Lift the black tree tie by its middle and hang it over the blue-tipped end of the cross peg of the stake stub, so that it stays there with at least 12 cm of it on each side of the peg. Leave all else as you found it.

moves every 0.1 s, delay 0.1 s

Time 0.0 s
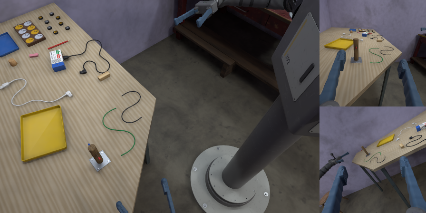C556 R530650461431507428435539565124e654637484 L488662283452507588588508547124e603660231

hold
R495502493501500500500
R488506483503500500490
R479511470505500499500
R472514461507500498478
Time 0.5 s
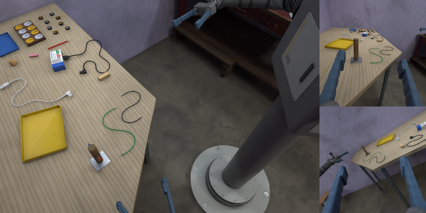C556 R527652458431509428435538566124e653637484 L488662283452507588588508547124e603660231

R468516455509500498500
R466517451511500498467
R465518450513500498500
R464519449514500498482
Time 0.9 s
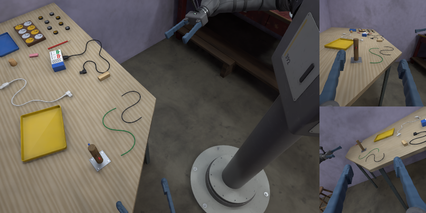C556 R516658441432518429436532569091e645638488 L488662283452507588588508547124e602660231

R465519450514501498500
R466518452514501497500e446483517
R468517454513501497488e444491509
R468516455513500498500e445503500
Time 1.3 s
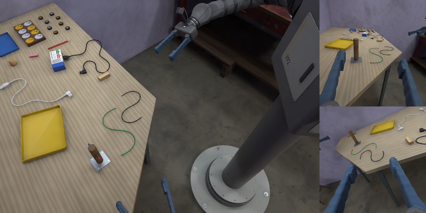C556 R503664423433532433436522574075e627633494 L488662283452507588588508547124e602660231

R468517455513500498489e447519489
R466518454513500498500
R464520453513501498488
R464521452513501498500
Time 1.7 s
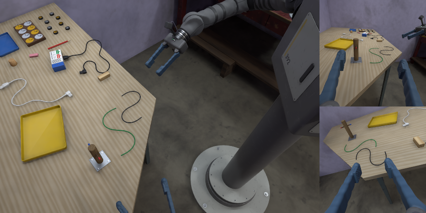C556 R491671406434543438436512576052e608638491 L488662283452507588588508547124e602660231

R465523453512501498491
R467525455511501498500
R471527459508500498500
R475526464505500499500
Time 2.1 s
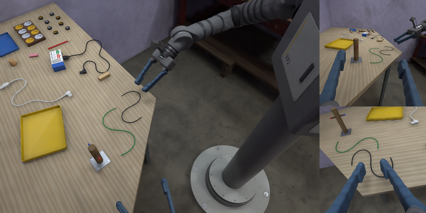C556 R479679390435553445437502577036e591652476 L488662283452507588588508547124e602660231

R480525471
R485522478
R489517484
hold
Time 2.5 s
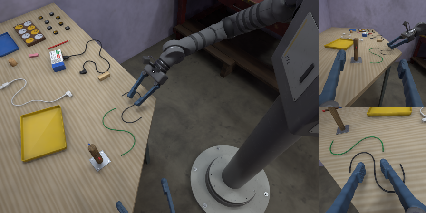C556 R472688380435555447437500577036e581658465 L488662283452507588588508547124e603660231

hold
R500501500
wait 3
R500502502
R501504503
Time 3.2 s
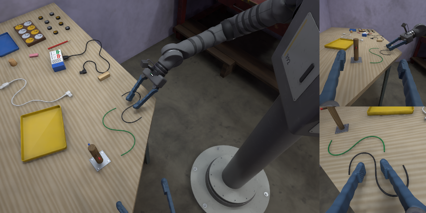C556 R471690378435555447437500578036e580659462 L488662283452507588588508547124e603660231

R501505503
R501505502
R500506501
R500506501
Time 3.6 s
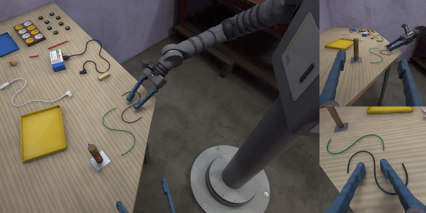C556 R471691379435555447437500578036e581659462 L488662283452507588588508547124e603660231

R500506500
R500506500
R500500500
hold
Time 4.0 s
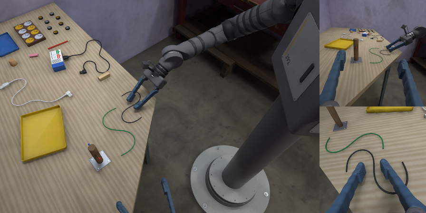C556 R471692379435554447437500578036e582660462 L488662283452507588588508547124e603660231

hold
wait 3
R500501500500500500464
R500503500
R500505500
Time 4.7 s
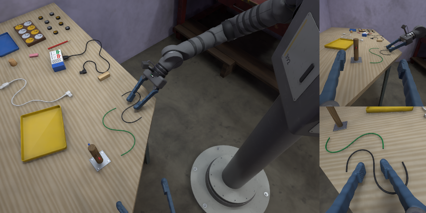C556 R471692379435555447437500578036e582660462 L488662283452507588588508547124e603660231

hold
R501505499
hold
hold
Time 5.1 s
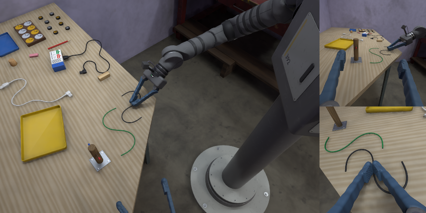C556 R471693380435554447437500578000e582660462 L488662283452507588588508547124e603660231

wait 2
R499494497
R498484496
R494468494
R492457493
R490449490500499500500
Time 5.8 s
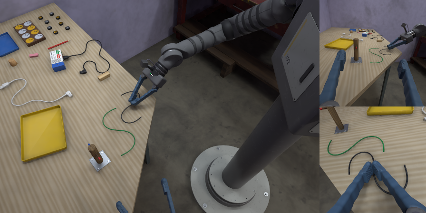C556 R470688378435555447437500578000e580659462 L488662283452507588588508547124e603660231

R487444487
R481446481500498501500
R474452475499497501500
R466465467
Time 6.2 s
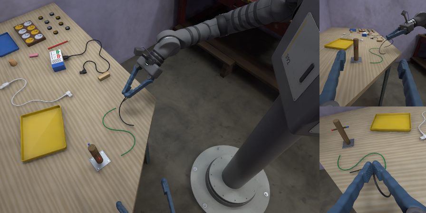C556 R466669374435554446436500577000e570653461 L488662283452507588588508547124e602660231

R460476463499497501500
R457489459
R456498458499498501500
R456505457499498501500
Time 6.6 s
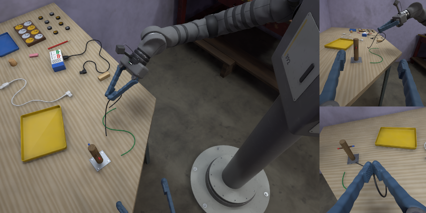C556 R452659361437553443433500574000e555647450 L488662283452507588588508547124e603660231

R456507458499498502500
R459507461
R464506465500499501500
R469505471500499501500
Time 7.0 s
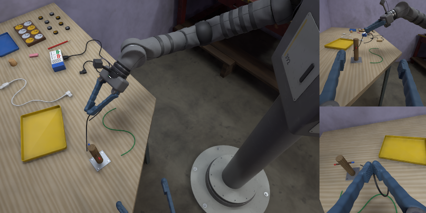C556 R437661346438552441431501572000e544643432 L488662283452507588588508547124e603660231

R474504476
R484504486
R492502494
hold
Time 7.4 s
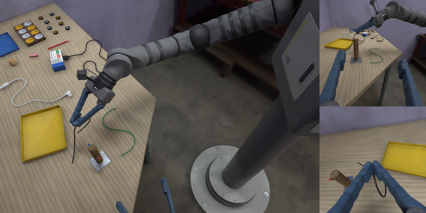C556 R427662337439552440430500571000e538637419 L488662283452507588588508547124e603660231

R500501500
hold
hold
hold
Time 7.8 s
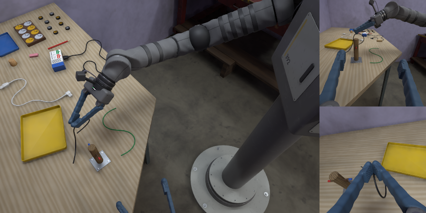C556 R427662336439552440430500572000e538637418 L488662283452507588588508547124e603660231

hold
hold
hold
hold
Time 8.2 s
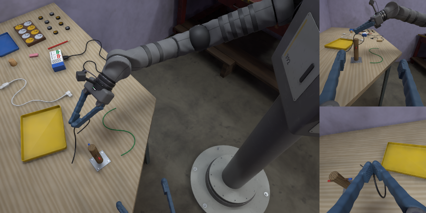C556 R427663336438551440430500572000e538637418 L488662283452507588588508547124e603660231

hold
hold
hold
hold
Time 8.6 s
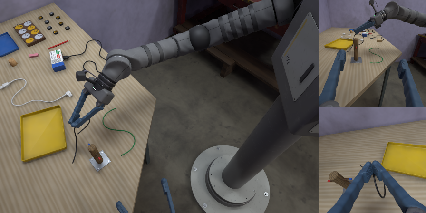C556 R427663336438552440430500572000e538637418 L488662283452507588588508547124e603660231

R501500499
R507500494
R514501487
R521501481
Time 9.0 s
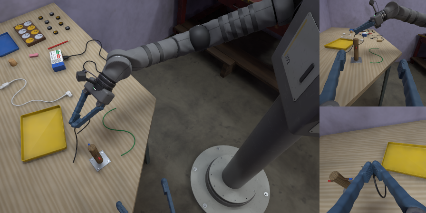C556 R427663336438552440430500572000e539637418 L488662283452507588588508547124e603660231

R525501477
R527501476
R527502476
R526503481
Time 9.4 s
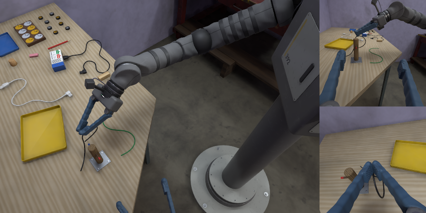C556 R436663328438552440430500572000e541642418 L488662283452507588588508547124e603660231

R524505486
R520509493
R515512499
R509514501
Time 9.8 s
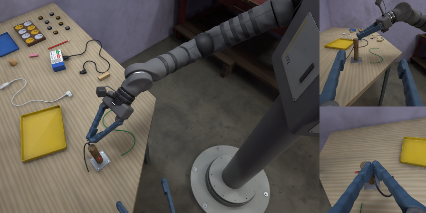C556 R445665323438552441430500572000e544646418 L488662283452507588588508547124e602660231

R505513501
R502509500
hold
hold
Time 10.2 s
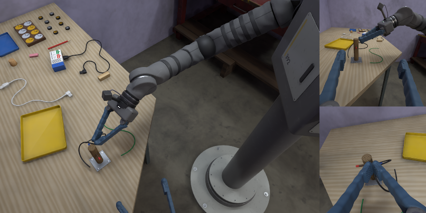C556 R447669323438551440430500572000e547649419 L488662283452507588588508547124e603660231

hold
hold
hold
hold
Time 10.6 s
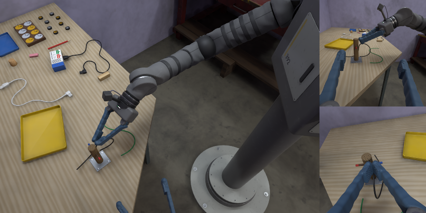C556 R447670323438552440430500572000e547649419 L488662283452507588588508547124e603660231

hold
hold
hold
hold
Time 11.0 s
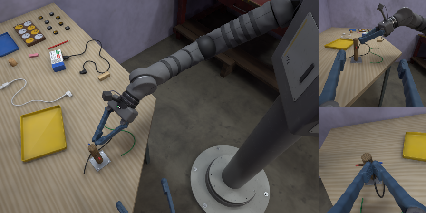C556 R447670323438552440430500572000e547649419 L488662283452507588588508547124e603660231

hold
hold
hold
hold
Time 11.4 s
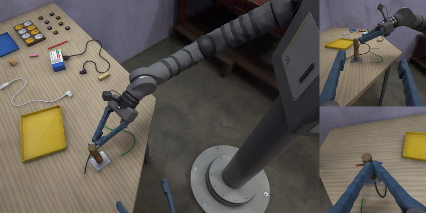C556 R447670323438552440430500572000e547649419 L488662283452507588588508547124e603660231

hold
hold
hold
R496497505
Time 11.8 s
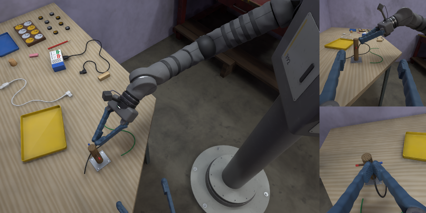C556 R447670323438552440430500572000e547649419 L488662283452507588588508547124e603660231

R491493510
R486489515
R484487517
R481486517
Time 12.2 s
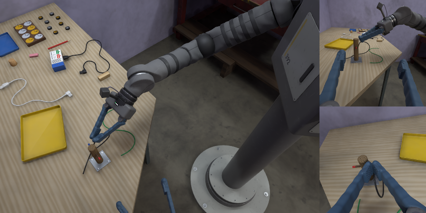C556 R445668326439552440430500572000e545647421 L488662283452507588588508547124e603660231

R478487514
R476488503
R477491492
R483493482
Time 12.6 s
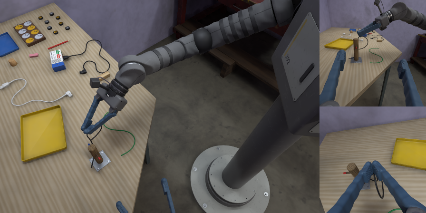C556 R437663331439552440430500572000e542642421 L488662283452507588588508547124e603660231

R492495477
R504497476
R514499479e505508490
R522502488
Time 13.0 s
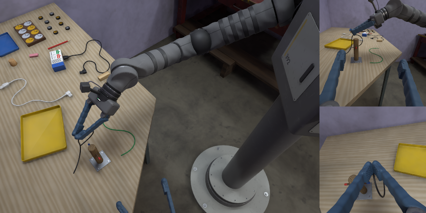C556 R433661323439552440430500572000e539638413 L488662283452507588588508547124e603660231

R526505498
R524508507
R522511510
R516514508
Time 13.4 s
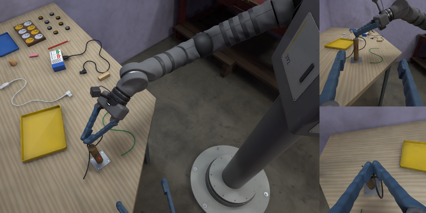C556 R442662321438552441431500572000e542644416 L488662283452507588588508547124e602660231

R512516504
R507515502
R504513501
R501508501
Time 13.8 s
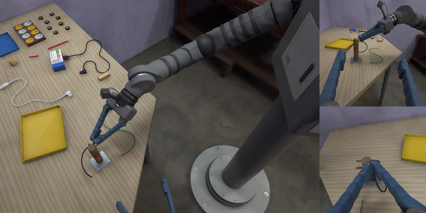C556 R446667323438552440430500572000e546648419 L488662283452507588588508547124e603660231

hold
hold
hold
hold
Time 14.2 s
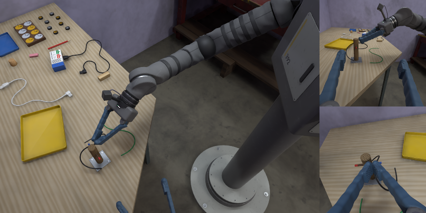C556 R447669324438551440430500572000e547649419 L488662283452507588588508547124e603660231

hold
hold
R500500500500500500512
hold
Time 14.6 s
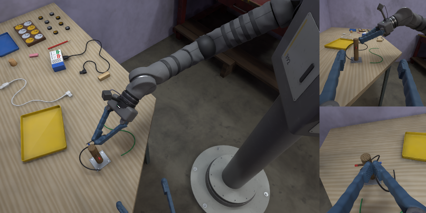C556 R447669324438552440430500572000e547649419 L488662283452507588588508547124e603660231

hold
hold
hold
hold
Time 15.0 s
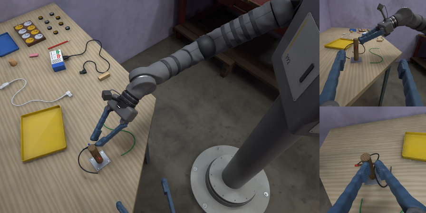C556 R447669324438552440430500572012e547649419 L488662283452507588588508547124e603660231

R501497501
R503491503
R506481508500500500506
R507472513
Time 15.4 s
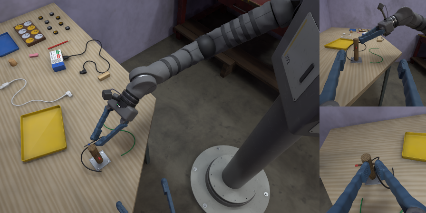C556 R447668324438551440430500572012e547649420 L488662283452507588588508547124e603660231

R507464518500500500537
R506459521
R505459523500500500540
R504464521500500500533
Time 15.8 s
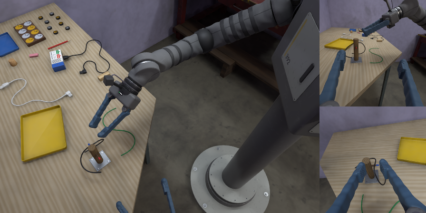C556 R450657330438551441431500572047e545646427 L488662283452507588588508547124e603660231

R503473516
R501485509
hold
R500499500
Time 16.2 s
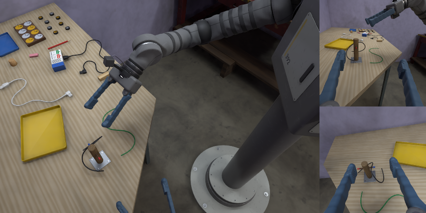C556 R451646336438551441431500572080e544641433 L488662283452507588588508547124e603660231

hold
hold
R500500500
hold
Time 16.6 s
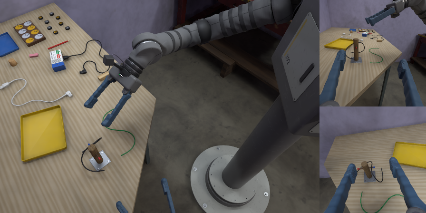C556 R451646336438551441431500572080e543641434 L488662283452507588588508547124e603660231

hold
hold
hold
hold
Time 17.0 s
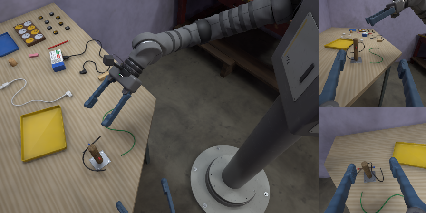C556 R451646336438551441431500572080e543641434 L488662283452507588588508547124e603660231

hold
hold
hold
hold
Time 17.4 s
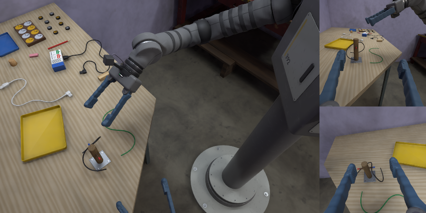C556 R451646336438551441431500572080e543641434 L488662283452507588588508547124e603660231

hold
hold
hold
hold
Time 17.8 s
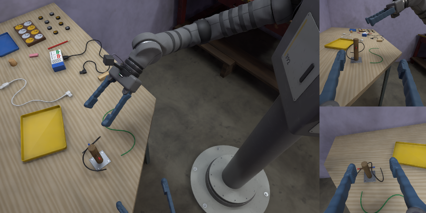C556 R451646336438551441431500572080e543641434 L488662283452507588588508547124e603660231

hold
hold
hold
hold
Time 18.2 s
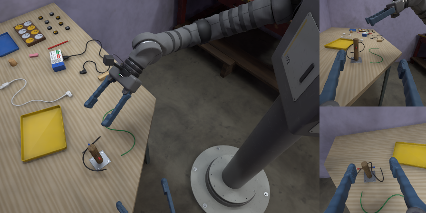C556 R451646336438551441431500572080e543641434 L488662283452507588588508547124e603660231

done
